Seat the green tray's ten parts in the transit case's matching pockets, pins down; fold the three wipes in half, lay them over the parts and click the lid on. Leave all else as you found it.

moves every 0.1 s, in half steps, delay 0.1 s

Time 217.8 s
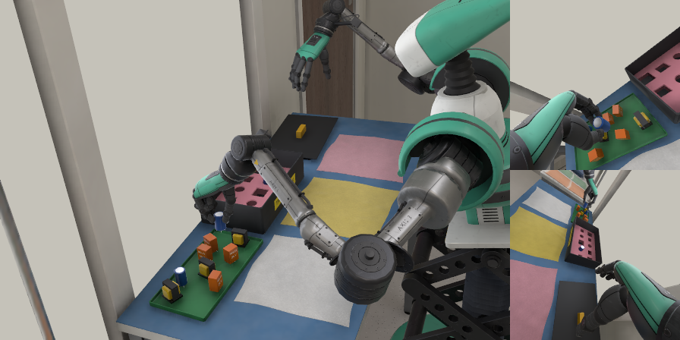C529 R532656657500600500426500433096t515488623i521606624m504606625r487607622l472604602e611661665 L467678518500600500592500460016t514471624i524437626m506442625r490457556l478458551e535660441

L530490602
L530494602
L528496601
L528500601
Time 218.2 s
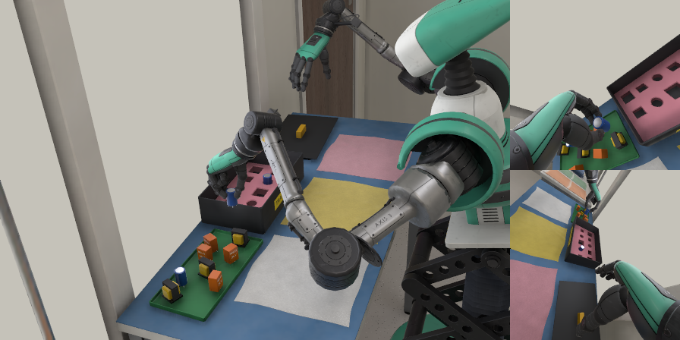C529 R532656657500600500426500433096t515488623i521606624m504606625r487607622l472604602e611661665 L473676539500600500592500461016t514471624i524437626m506442625r490457556l478458551e524666457

L529500599e467504581
L527504595
L525508588
L523524571
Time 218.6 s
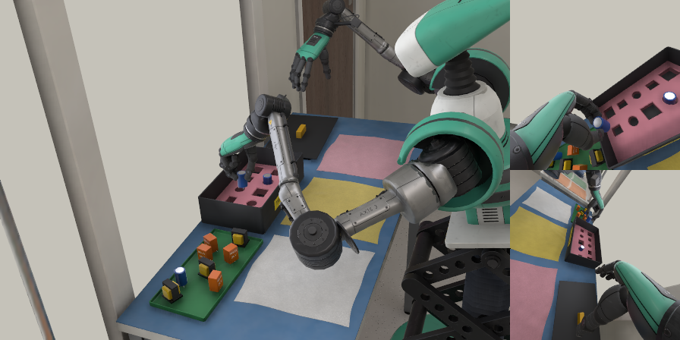C529 R532656657500600500426500433096t515488623i521606624m504606625r487607622l472604602e611661665 L479677560501600500592499461016t514471624i524437626m506442625r490457556l478458551e518668474

L519536553
L513548533
L508552519
L502552507
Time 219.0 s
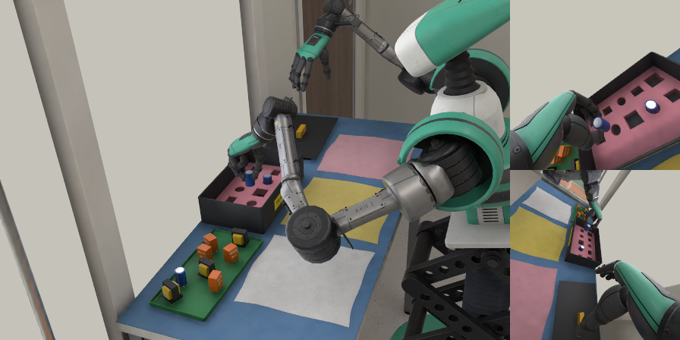C529 R532656657500600500426500433096t515488623i521606624m504606625r487607622l472604602e611661665 L482685570501600500592499461016t514470624i524437626m506442625r490457556l478458551e517671484

L502546501
L500534500
L500520500
hold
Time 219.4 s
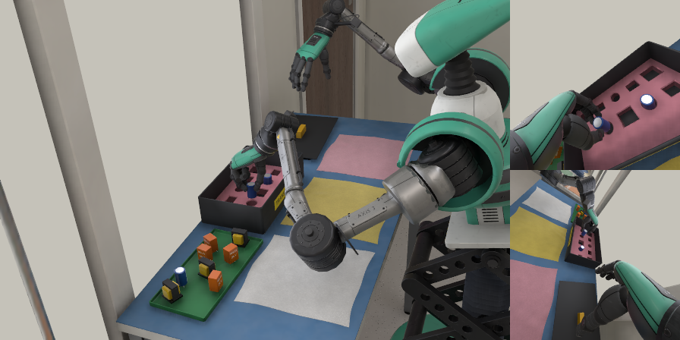C529 R532656657500600500426500433096t515488623i521606624m504606625r487607622l472604602e611661665 L482693571501600500592499461016t514470624i524437626m506442625r490457556l478458551e519675482

L501502498i498510497m500504499
hold
L500498500499500502500
L500498500
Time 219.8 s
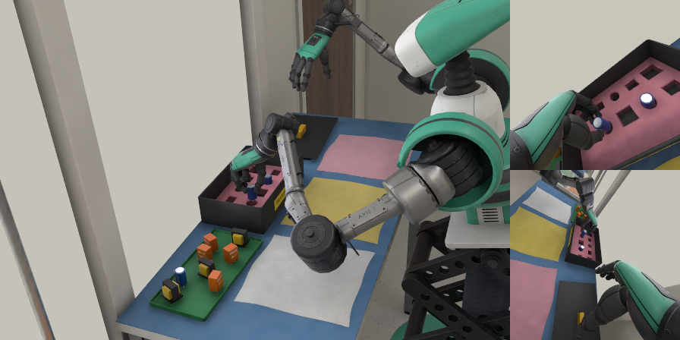C529 R532656657500600500426500433096t515488623i521606624m504606625r487607622l472604602e611661665 L482694570500600500592500461016t514471624i524437626m506442625r490457556l478458551e519676482

hold
hold
L498502496504500501500
L498506493507500501500
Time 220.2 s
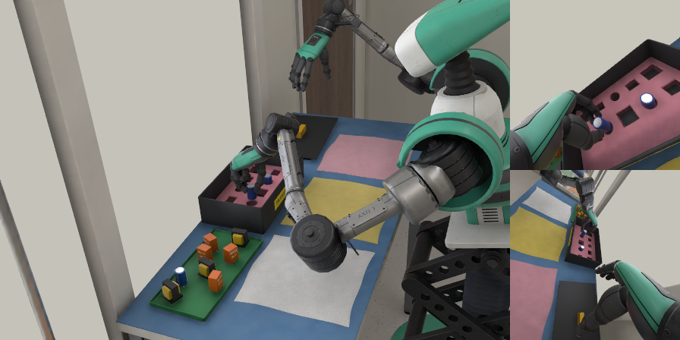C529 R532656657500600500426500433096t515488623i521606624m504606625r487607622l472604602e611661665 L482694570500600500592500461016t514471624i524437626m506442625r490457556l478458551e519676482

L496508492507500501500
L499510494504500501500
L498512496
L498510499502500501500
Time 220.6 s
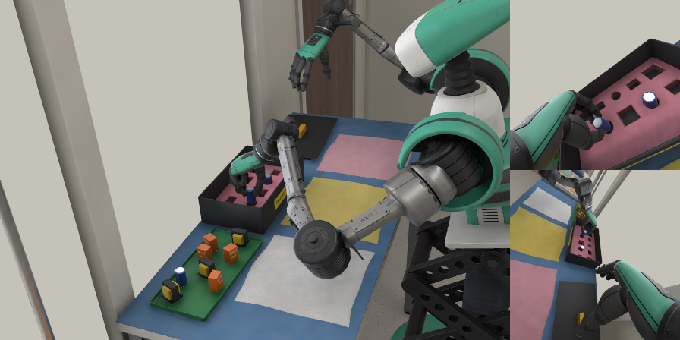C529 R532656657500600500426500433096t515488623i521606624m504606625r487607622l472604602e611661665 L482696569499600504592502461016t514471624i524437626m506442625r490457556l478458551e521677479

L500510500
L502510501
L500510500
L500510500e499496494
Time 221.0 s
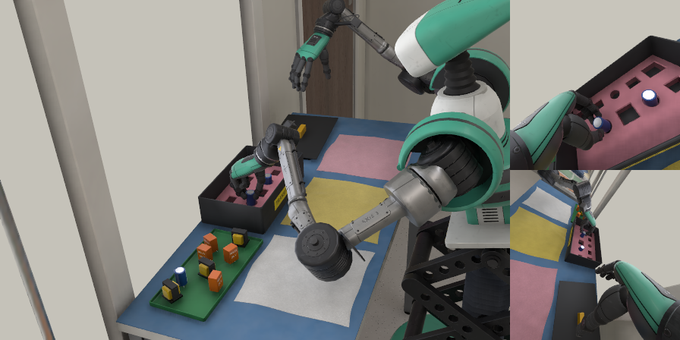C529 R532656657500600500426500433096t515488623i521606624m504606625r487607622l472604602e611661665 L481698569499600504592503461016t514471624i524437626m506442625r490457556l478458551e521678478

L501510498e501496493
L500508500
L501510498
L500510500
